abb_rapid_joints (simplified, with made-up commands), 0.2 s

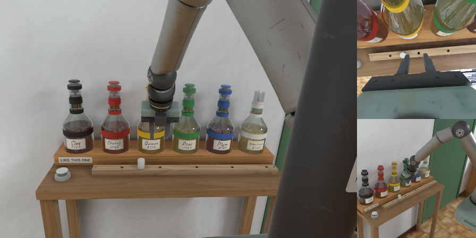R joints -41 34 -19 108 2 22 27, 557 215 882, 34 -1 -94, -3 -100 0, 34. Torso joints 496. Base. Camera -205 273 1228, 92 -14 -35, -13 -99 6
MoveAbsJ [-41.1,33.9,-18.8,108.3,2.1,22.0,26.9], v10, fine, tool0;
g_MoveTo 34.2;
Set_torso [496.2];
Set_base [0.0,0.0,0.0];

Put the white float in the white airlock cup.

MoveAbsJ [-44.5,40.0,-18.8,104.1,3.1,20.7,30.7], v300, fine, tool0;
Set_base [0.0,-0.1,0.0];
